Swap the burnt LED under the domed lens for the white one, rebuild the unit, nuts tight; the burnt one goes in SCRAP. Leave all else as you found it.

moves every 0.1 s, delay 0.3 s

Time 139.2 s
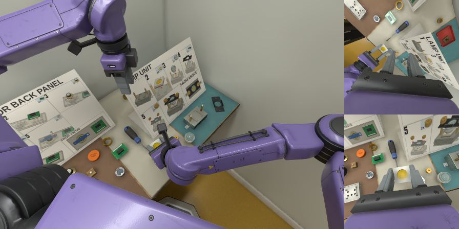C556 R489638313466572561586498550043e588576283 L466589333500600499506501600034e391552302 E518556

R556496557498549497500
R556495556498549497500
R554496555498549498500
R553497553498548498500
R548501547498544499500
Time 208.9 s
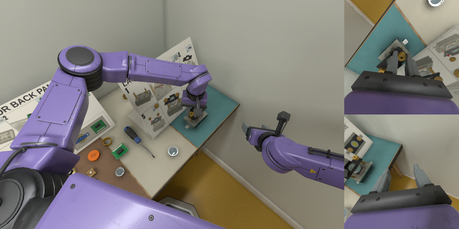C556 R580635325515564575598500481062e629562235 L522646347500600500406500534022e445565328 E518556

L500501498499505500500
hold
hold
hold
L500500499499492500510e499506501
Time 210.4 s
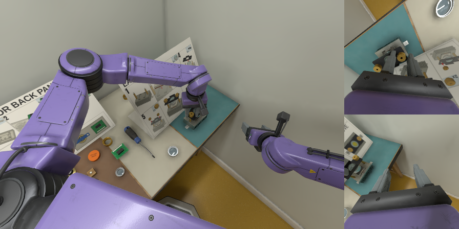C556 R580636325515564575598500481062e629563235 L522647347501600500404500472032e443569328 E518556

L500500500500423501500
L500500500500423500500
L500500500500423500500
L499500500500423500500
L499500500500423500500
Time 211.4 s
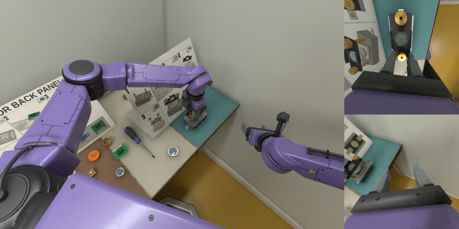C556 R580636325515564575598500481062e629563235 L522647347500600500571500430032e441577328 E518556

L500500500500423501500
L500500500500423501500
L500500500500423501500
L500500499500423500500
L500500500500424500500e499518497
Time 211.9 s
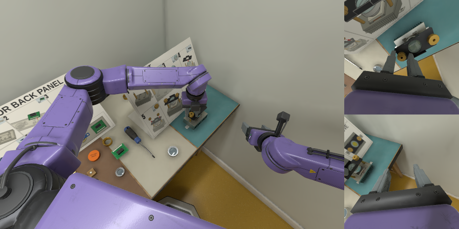C556 R580635325515564575598500481062e629563235 L522647347501600500597500526032e441582328 E518556

L500500500500424500500
L500500500499423500500
L500500500499423500500
L500500500500427500500
L500500500500446500500
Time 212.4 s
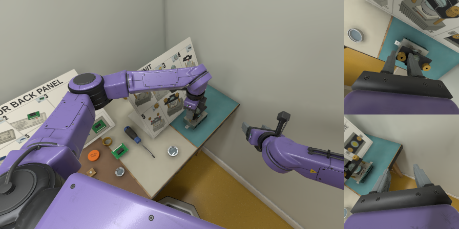C556 R580635325515564575598500481062e629562235 L522646347500600500528500596032e441588327 E518556

hold
L500500500
hold
hold
hold
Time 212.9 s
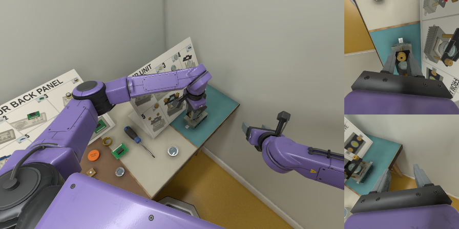C556 R580635325515564575598500481062e629562235 L522646347501600500453500588032e441592326 E518556

L500500499500507501480
L500500499500518501500
L500500499500537501500
L500500499500555500500
L500500499500568500500
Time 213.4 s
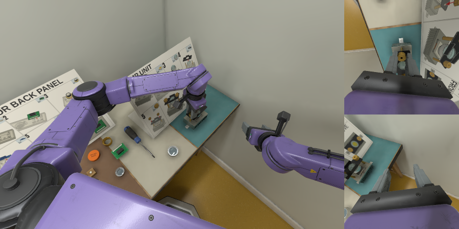C556 R580635325515564575598500481062e629562235 L522646347500600500457500590022e441592326 E518556

L500500499500574500500
L500500499500576500500
L500500499500577500500
L500500499500577500500
L500500499500577500500e502487502
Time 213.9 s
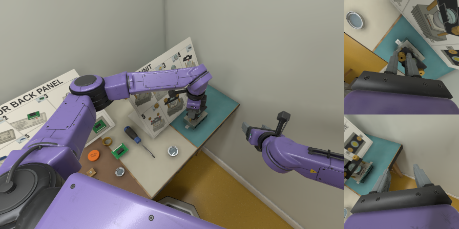C556 R580635325515564575598500481062e629562235 L522646347500600500539500592022e441586327 E518556

L500500499500577500500
L500500499500578500500
L500500499500578500500
L500500499500578500500
L500500499500577500500
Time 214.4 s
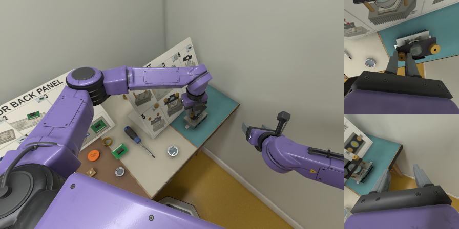C556 R580635325515564575598500481062e629562235 L522647347500600500599500513022e441580328 E518556

L500500499500577500500
L500500499500577500500
L499500499500577500500e500490500
L499500499499577500500
L499500499499578500500
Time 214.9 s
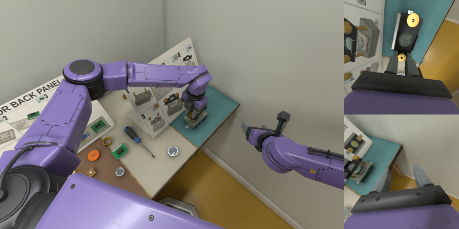C556 R580635325515564575598500481062e629562235 L522647347500600500561500421022e442574328 E518556

L499500499499578500500
L499500499500577500500
L499500499500577500500
L499500499500577500500
L499500499500578500500
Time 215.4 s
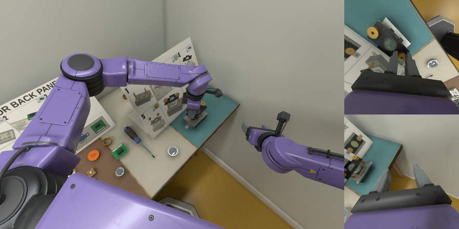C556 R580635325515564575598500481062e629562235 L522647347500600500462500407022e443570328 E518556

L500500499500578500500e504495500
L500500499500578500500
L500500500500577500500
L500500500500577500500
L500500500500573500500
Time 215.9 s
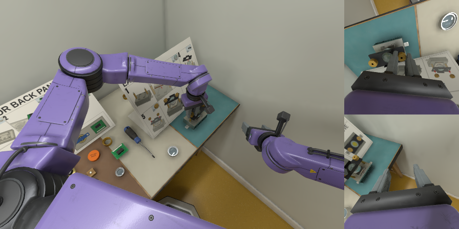C556 R580635325515564575598500481062e629562235 L522647347500600500401500486022e444567328 E518556

L500500500500554500500
L500499500500532500500
hold
hold
hold
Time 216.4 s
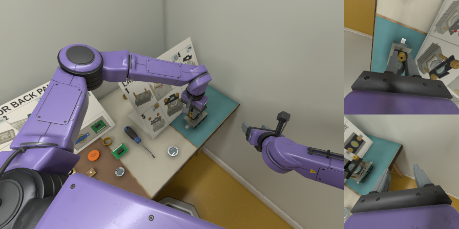C556 R580635325515564575598500481062e629562235 L522647347500600500424500565022e445565328 E518556

hold
L500500499500492500510
L500500499500482500500
L500500499500464500500
L499501500500448500500
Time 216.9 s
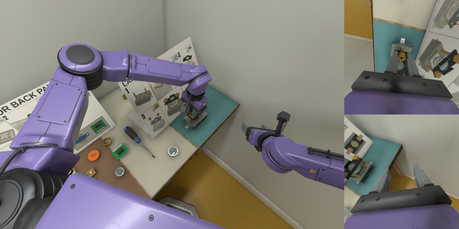C556 R580635325515564575598500481062e629562235 L522647347500600500426500568031e445565328 E518556

L499500500500436500500
L499500501500431500500e497509501
L500500500500429500500
L500500500500428500500
L500500500500428500500
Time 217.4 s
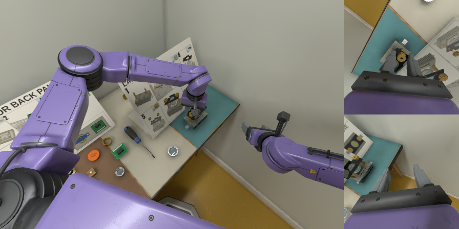C556 R580635325515564575598500481062e629562235 L522647347500600500400500509032e444566328 E518556

L500500500500427500500
L500500500500427500500
L500500500500427500500
L500500500500428500500e498512501
L500500500500428500500
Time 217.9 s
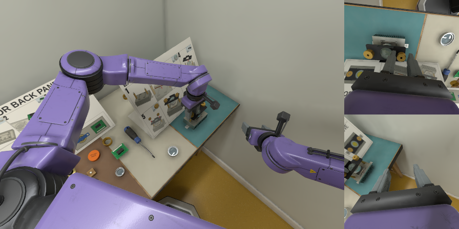C556 R580635325515564575598500481062e629563235 L522647347500600500437500422032e443570328 E518556

L500500500500428500500
L500500500500427500500
L500500500500427500500
L500500500500427501500
L500500500500428501500
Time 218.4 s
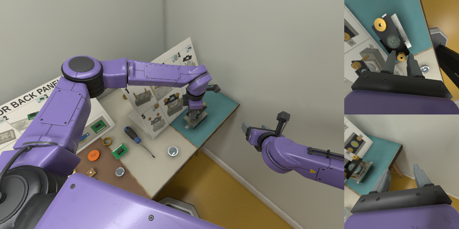C556 R580635325515564575598500481062e629563235 L522647347500600500529500404032e442574328 E518556

L500500500500428501500
L500500500500428500500e497514499
L499500500501427500500
L499500499501427500500
R500499500 L500500500500428500500
